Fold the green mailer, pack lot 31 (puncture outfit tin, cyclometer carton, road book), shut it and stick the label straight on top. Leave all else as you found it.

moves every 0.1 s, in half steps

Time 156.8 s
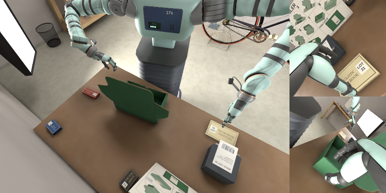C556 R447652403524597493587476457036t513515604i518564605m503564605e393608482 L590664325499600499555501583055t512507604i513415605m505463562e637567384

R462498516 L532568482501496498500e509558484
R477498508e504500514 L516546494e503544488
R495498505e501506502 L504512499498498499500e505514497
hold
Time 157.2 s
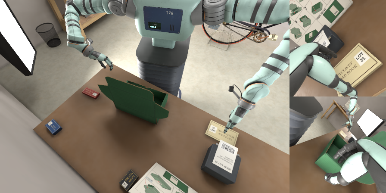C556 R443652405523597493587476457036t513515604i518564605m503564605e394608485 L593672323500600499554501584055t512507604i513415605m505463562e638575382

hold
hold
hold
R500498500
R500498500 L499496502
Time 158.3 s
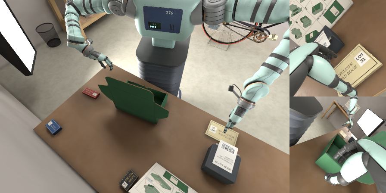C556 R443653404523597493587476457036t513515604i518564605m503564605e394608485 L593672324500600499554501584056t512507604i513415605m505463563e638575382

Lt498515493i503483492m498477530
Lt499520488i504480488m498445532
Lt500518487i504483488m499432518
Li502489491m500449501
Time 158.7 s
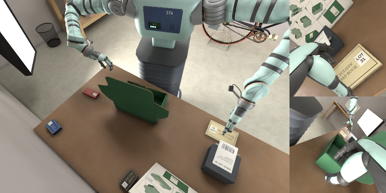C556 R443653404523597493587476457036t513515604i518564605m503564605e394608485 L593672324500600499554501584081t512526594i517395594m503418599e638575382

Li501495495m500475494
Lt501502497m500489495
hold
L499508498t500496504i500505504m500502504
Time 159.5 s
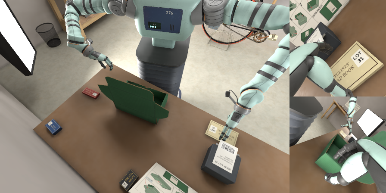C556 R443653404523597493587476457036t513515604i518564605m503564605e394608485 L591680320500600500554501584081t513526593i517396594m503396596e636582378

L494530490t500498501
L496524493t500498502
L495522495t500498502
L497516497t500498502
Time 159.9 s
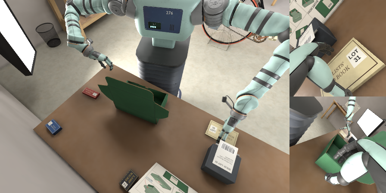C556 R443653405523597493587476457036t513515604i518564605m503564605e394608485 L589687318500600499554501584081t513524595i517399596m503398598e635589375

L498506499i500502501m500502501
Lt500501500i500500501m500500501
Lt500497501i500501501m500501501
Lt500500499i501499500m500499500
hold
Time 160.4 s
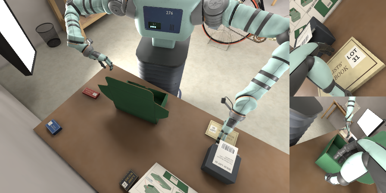C556 R443653405523597493587476457036t513515604i518564605m503564605e394608485 L589688318500600499554501584081t513521597i518399597m503399598e634590375

L502498501t500501499
Lt500501500
L501498502
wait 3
Lt500495503i500506504m500506504
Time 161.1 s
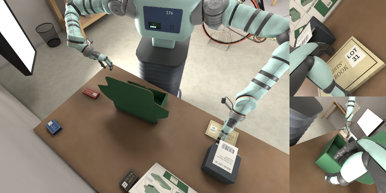C556 R443653405523597493587476457036t513515604i518564605m503564605e394608485 L589688318500600499554501584081t513523596i518399597m503398598e634590375

hold
Li500506504
Li500507504m500506503
Lt500498501i500507504m500506503
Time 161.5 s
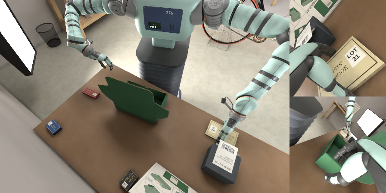C556 R443653404523597493587476457036t513515604i518564605m503564605e394608485 L589688318500600499554501584081t513518599i518405602m503405602e634590375

Li500508504m500506503
Lt500498501i500503501m500506502
Lt500497502m500506501
Lt500496502i500499499m500506500
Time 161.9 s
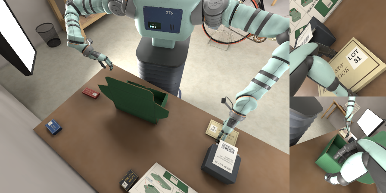C556 R443653405523597493587476457036t513515604i518564605m503564605e394608485 L589688318499600499554501584081t512515601i518411604m503409605e635590375

Lt500495503i500498500
Lt500497501
Lt500501500i500498500m500507501
Lt500492502i499504501m500505501
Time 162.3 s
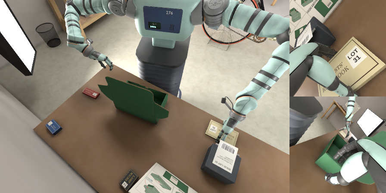C556 R443653405523597493587476457036t513515604i518564605m503564605e394608485 L589688318499600499554501584081t512513602i518409603m503412604e635590375

Lt500483504i499510503m500508502
Lt501475504i499514503m500510501
hold
Lt501475504i500513503m500511500
hold
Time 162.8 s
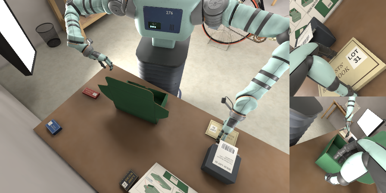C556 R443653405523597493587476457036t513515604i518564605m503564605e394608485 L589688318499600499554501584081t512512603i518412605m503414605e635590375

hold
L507454510
L512406518
L511388520i500510502m500509500
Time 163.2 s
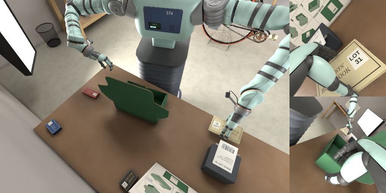C556 R443653404523597493587476457036t513515604i518564605m503564605e394608485 L591675320500600499554501584081t512513602i518414605m503415605e636581378

L504390522
L471412529500498500500e513454537
L436440536e518498526
L416468541502498501500e501512496
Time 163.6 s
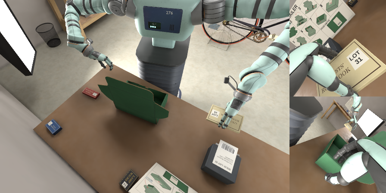C556 R443653405523597493587476457036t513515604i518564605m503564605e394608485 L582659327500600499552501585081t512513602i518414605m503415605e639570385

L403488541502496501500
L397496542
L396496544499498502500
L398494544499496502500
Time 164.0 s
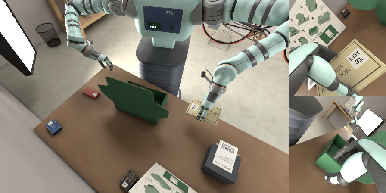C556 R443653404523597493587476457036t513515604i518564605m503564605e394608485 L559658336500600499550501586081t512513602i518414605m503415605e632573376

L399494542500496500500e428510432
L399496542e416508429
L399496542499498502500e406510436
L401496543499496502500
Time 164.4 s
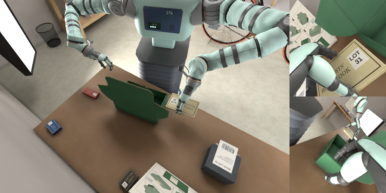C556 R443653404523597493587476457036t513515604i518564605m503564605e394608485 L536658345500600499548501588081t512513602i518414605m503415605e614575361

L401496543500496500500
L401494543500496500500
L401494543e381506471
L401496543499498502500e378504483
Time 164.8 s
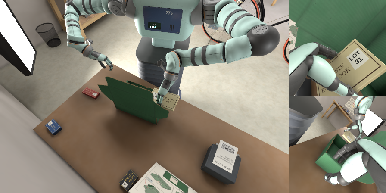C556 R443653404523597493587476457036t513515604i518564605m503564605e394608485 L516658353500600499546501589081t512513602i518414605m503415605e589578352

L399496542501496502500
L401498543t500474505i499509502m501509501
L408506541499498502500
L436542530
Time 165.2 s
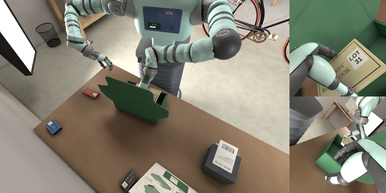C556 R443653405523597493587476457036t513515604i518564605m503564605e394608485 L494659362500600499544501590081t512513602i518414605m503415605e563580352

L467580516500498500500
L490600506t500473504e467578507
L501600502499500502500
L506570502
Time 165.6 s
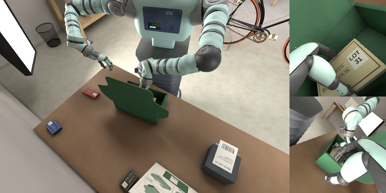C556 R443653404523597493587476457036t513515604i518564605m503564605e394608485 L489681364500600499542501591081t512512602i518414605m504415605e554596354

L506538500
L504524501
L504520501
L504510499
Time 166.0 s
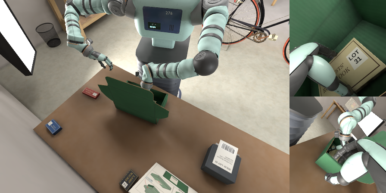C556 R443653405523597493587476457036t513515604i518564605m503564605e394608485 L489687364500600499543501590081t512512602i518413605m504414605e554603355

L504502499
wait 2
Lt500487503i500504501m500505500
Lt500499500i500499500m500501500
R502496501 Lt500501500m500499500
Lt500501499i500498499m500498500
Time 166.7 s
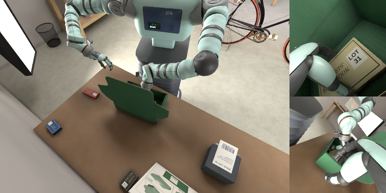C556 R443653405523597493587476457036t513515604i518564605m503564605e394608485 L489687364499600499543501590081t512514602i518412605m504414605e554603355

Lt500501499i500498499m500498500
Lt500501500i500497499m500497500
Lt500506496i500489494m500490496
Lt500504498i500487493m500488495
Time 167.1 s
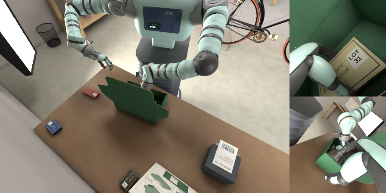C556 R443653404523597493587476457036t513515604i518564605m503564605e394608485 L489687364499600499543501590081t512517600i518409604m504410605e554603355

Li500492495m500491496
Li500497498m500498499
Lt501499501
Lm500502501
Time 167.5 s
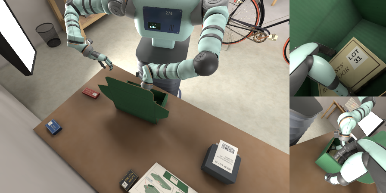C556 R443653404523597493587476457036t513515604i518564605m503564605e394608485 L489687364500600499543501590081t512519600i518405602m504402601e554603355

Lt500498500
hold
hold
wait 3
R473500472504522501500t500494500i500506500m500506500 L501462502
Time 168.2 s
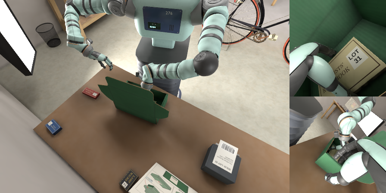C556 R442653404523597493586476455036t513515604i518564605m503564605e394608485 L489686364500600499543501590081t513517600i518405602m504404602e554603355

R442504440505544504500t500488500i500511500m500511500 L501426502e502442492
R434504432505550504500t500484500i500516500m500516500 L502414501
R432504431505552504500t500486500i500513500m500513500 L504414499500502500500
R432504431507552504500 L517418499499508502500
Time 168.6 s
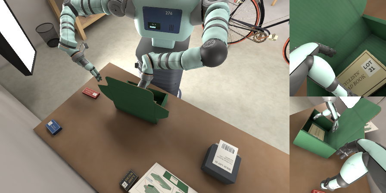C556 R426655388518598491564481425068t513499605i518580605m503580605e393606480 L490668364499600499544501590081t513517600i518405602m504404602e557590353

R434502432507552504500t500496500 L532426497499516502500
R435502430505552505500 L552446492499528504500
R435502430505552505500 L569468490498538508500e613480490
R435504430505552504500 L577482491497542510500e620488500
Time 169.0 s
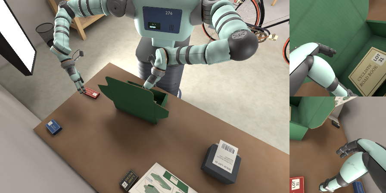C556 R411656372512599491530487406072t513497605i518581605m503581605e391604471 L502657362494600498564505577081t513517600i518405602m504404602e575581351

R433504429505552504500 L577490491498542508500
R432504431505552505500 L575490490498542508500
R432502431505552505500 L575490490498542508500
R432502431507552506500 L575490490498542508500
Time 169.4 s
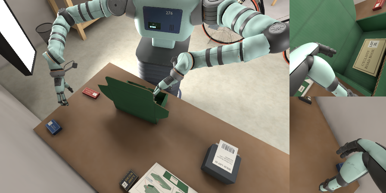C556 R396658357507599492492493401072t513497605i518581605m503581605e390608459 L518656359488599499585511552081t513517600i518405602m504404602e603579355

R433502429507552506500 L575492490498542508500
R433504429505552505500 L576492488498542508500
R433504429505552505500 L576490488498542508500
R431506429507552506500 L574490488498542508500
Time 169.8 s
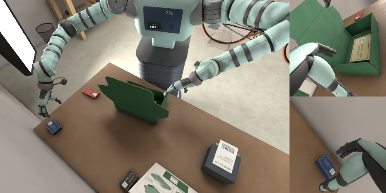C556 R380660341502600496455497411072t513497605i518581605m503581605e394614441 L534654357481598501596518522081t513517600i518405602m504404602e621571366

R436514432507550506500 L574490488498542508500
R454542450503538505500 L575490486498542508500e506458522
R473562472501522504500 L570490486498540506500e512482518
R489542489501510504500 L545494494499524502500
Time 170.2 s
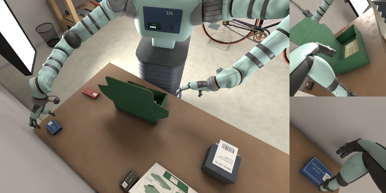C556 R371670332500600499435499424072t513497605i518581605m503581605e403618423 L549652354476597506597525492081t513517600i518405602m504404602e625563373

L517496499
hold
L500498500501500498500
L500498500
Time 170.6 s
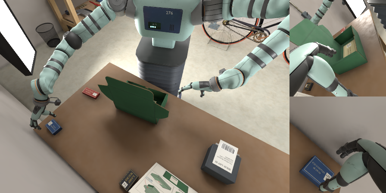C556 R370670332499600499435499424072t513497605i518581605m503581605e404618422 L550652354477597506597524491081t513517600i518405602m504404602e625563373

R500504500
R499538498
R497572497
R498570499
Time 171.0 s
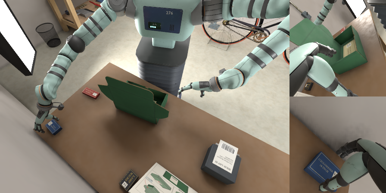C556 R370682331499600499435499424072t513497605i518581605m503581605e407622419 L550652354477597507597524491081t513517600i518405602m504404602e625563373

R501550502
R501524502
hold
R501496504
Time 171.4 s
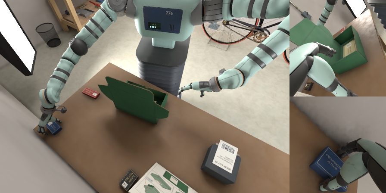C556 R370687331499600499435498424072t513497605i518581605m503581605e411624416 L550652354477597507597524491081t513517600i518405602m504404602e625563373

hold
hold
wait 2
R503494503
hold
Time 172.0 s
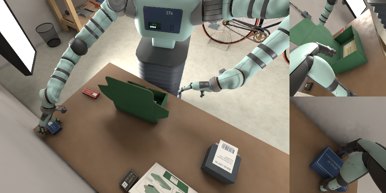C556 R370687331499600499435498424072t513497605i518581605m503581605e410624417 L550652354477597507597524491081t513517600i518405602m504404602e625563373

hold
hold
Rt500505500i500495500m500495500
hold
Ri500495500m500495500
